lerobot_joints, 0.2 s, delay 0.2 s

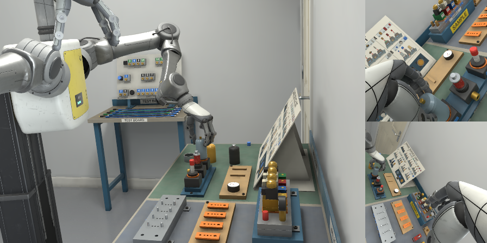R joints 156 134 -97 120 -65 107 -172, 264 -421 522, 0 0 -100, 94 34 0, 104, tips 9 -10 133, 25 112 135, 7 113 135, -11 113 131. L joints 90 52 -117 131 19 -48 97, 523 59 126, 2 2 -100, -81 59 0, 33, tips 14 -25 134, 25 -74 135, 8 -74 135, -12 -47 60. Torso joints 810. Base. Camera 464 -1282 535, 0 97 -24, 100 -2 -8
{"right_j1.pos": 155.9, "right_j2.pos": 133.8, "right_j3.pos": -97.3, "right_j4.pos": 120.2, "right_j5.pos": -65.0, "right_j6.pos": 106.8, "right_j7.pos": -172.5, "right_grip.pos": 100, "right_thumb_x.pos": 8.8, "right_thumb_y.pos": -10.0, "right_thumb_z.pos": 133.1, "right_index_x.pos": 24.9, "right_index_y.pos": 112.3, "right_index_z.pos": 134.9, "right_middle_x.pos": 6.5, "right_middle_y.pos": 112.7, "right_middle_z.pos": 135.3, "right_ring_x.pos": -11.4, "right_ring_y.pos": 113.1, "right_ring_z.pos": 131.3, "left_j1.pos": 89.7, "left_j2.pos": 52.2, "left_j3.pos": -117.4, "left_j4.pos": 130.6, "left_j5.pos": 18.9, "left_j6.pos": -47.6, "left_j7.pos": 96.7, "left_grip.pos": 32, "left_thumb_x.pos": 14.3, "left_thumb_y.pos": -24.7, "left_thumb_z.pos": 133.8, "left_index_x.pos": 25.0, "left_index_y.pos": -74.0, "left_index_z.pos": 135.1, "left_middle_x.pos": 7.6, "left_middle_y.pos": -74.0, "left_middle_z.pos": 135.5, "left_ring_x.pos": -11.6, "left_ring_y.pos": -47.0, "left_ring_z.pos": 60.1, "t1.pos": 810.4, "forward.pos": 0.0, "left.pos": 0.0, "turn_left.pos": 0.0}

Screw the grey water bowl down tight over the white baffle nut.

{"right_j1.pos": 155.9, "right_j2.pos": 133.7, "right_j3.pos": -97.2, "right_j4.pos": 120.0, "right_j5.pos": -65.0, "right_j6.pos": 106.9, "right_j7.pos": -172.6, "right_grip.pos": 100, "right_thumb_x.pos": 8.8, "right_thumb_y.pos": -9.9, "right_thumb_z.pos": 133.1, "right_index_x.pos": 24.9, "right_index_y.pos": 112.2, "right_index_z.pos": 134.9, "right_middle_x.pos": 6.5, "right_middle_y.pos": 112.7, "right_middle_z.pos": 135.4, "right_ring_x.pos": -11.4, "right_ring_y.pos": 113.1, "right_ring_z.pos": 131.4, "left_j1.pos": 102.3, "left_j2.pos": 49.1, "left_j3.pos": -133.8, "left_j4.pos": 115.0, "left_j5.pos": 19.4, "left_j6.pos": 6.0, "left_j7.pos": 59.9, "left_grip.pos": 17, "left_thumb_x.pos": 13.4, "left_thumb_y.pos": -37.1, "left_thumb_z.pos": 131.3, "left_index_x.pos": 25.2, "left_index_y.pos": -69.6, "left_index_z.pos": 134.3, "left_middle_x.pos": 7.5, "left_middle_y.pos": -67.2, "left_middle_z.pos": 133.6, "left_ring_x.pos": -11.6, "left_ring_y.pos": -47.1, "left_ring_z.pos": 60.2, "t1.pos": 809.6, "forward.pos": -0.1, "left.pos": 0.0, "turn_left.pos": 0.0}
